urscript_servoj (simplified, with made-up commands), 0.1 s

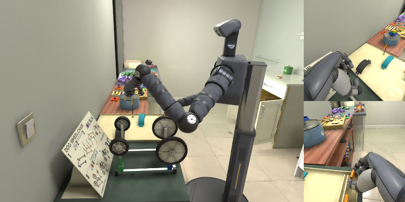R joints 16 32 -56 106 -20 -92 148, 498 -213 832, 62 13 -78, 20 -98 0, 15, tips 15 26 124, 15 69 126, 7 43 74, -10 40 66, -21 39 60. L joints 31 56 3 106 82 -87 27, 511 331 1170, -5 -50 -86, -100 9 0, 19, tips 17 -23 106, 17 -70 108, 6 -44 75, -10 -41 66, -22 -39 60. Torso joints 779. Base. Camera 55 1298 1523, 33 -88 -35, -94 -35 1
right: servoj([0.2828, 0.5597, -0.9846, 1.8419, -0.3559, -1.5972, 2.5795])
right: rq_move(214)
right: set_thumb([0.015, 0.026, 0.124])
right: set_index([0.015, 0.069, 0.126])
right: set_middle([0.007, 0.043, 0.074])
right: set_ring([-0.010, 0.040, 0.066])
right: set_little([-0.021, 0.039, 0.060])
left: servoj([0.5444, 0.9768, 0.0450, 1.8535, 1.4348, -1.5271, 0.4775])
left: rq_move(205)
left: set_thumb([0.017, -0.023, 0.106])
left: set_index([0.017, -0.070, 0.108])
left: set_middle([0.006, -0.044, 0.075])
left: set_ring([-0.010, -0.041, 0.066])
left: set_little([-0.022, -0.039, 0.060])
set_torso([0.779])
set_base([0.000, 0.000, 0.0000])

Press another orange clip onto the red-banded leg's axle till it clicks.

right: servoj([0.2813, 0.5576, -0.9848, 1.8339, -0.3578, -1.5910, 2.5812])
right: rq_move(233)
right: set_thumb([0.015, 0.029, 0.124])
right: set_index([0.015, 0.062, 0.126])
right: set_little([-0.022, 0.039, 0.060])
left: servoj([0.5447, 0.9765, 0.0446, 1.8527, 1.4346, -1.5270, 0.4770])
left: rq_move(204)
left: set_thumb([0.017, -0.024, 0.106])
left: set_index([0.017, -0.071, 0.108])
